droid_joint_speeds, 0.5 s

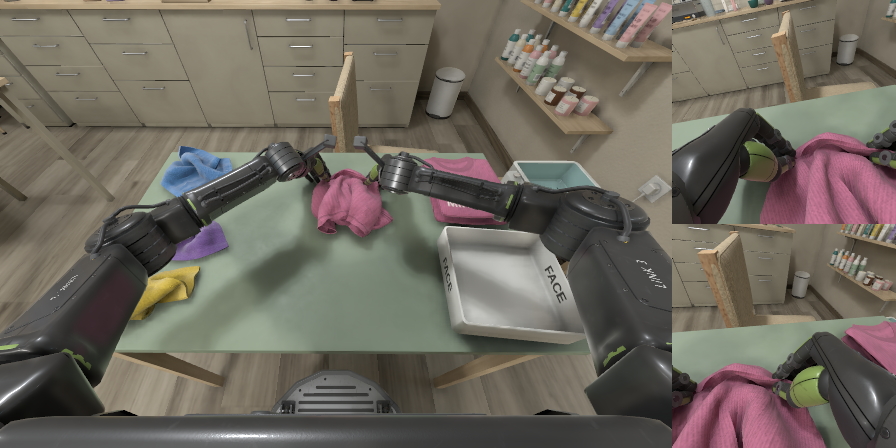R joints 73 29 -90 85 27 -60 117, 645 -98 24, 33 38 -87, 84 -54 7, 0, tips 15 37 125, 22 51 126, 3 51 125, -13 47 121, -28 50 110. L joints 63 21 -70 74 34 -50 78, 659 28 24, 15 -44 -88, -98 -20 -7, 0, tips 15 -40 125, 22 -50 125, 5 -51 126, -12 -47 122, -28 -49 110. Torso joints 359. Base. Head 0 52. Camera 98 0 520, 61 0 -79, 0 -100 0

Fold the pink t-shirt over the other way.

[0.12, 0.09, -0.01, 0.05, 0.22, 0.14, -0.36, 1.00, -0.004, -0.021, 0.016, 0.002, 0.012, 0.008, 0.001, 0.006, 0.004, 0.000, 0.000, 0.000, 0.000, 0.000, 0.000, 0.06, 0.06, 0.01, 0.12, 0.10, -0.07, -0.11, 1.00, -0.002, 0.018, 0.013, 0.002, -0.009, 0.006, 0.001, -0.004, 0.002, 0.000, 0.000, 0.000, 0.000, 0.000, 0.000, 0.000, 0.000, 0.000, 0.000, 0.00, 0.00]
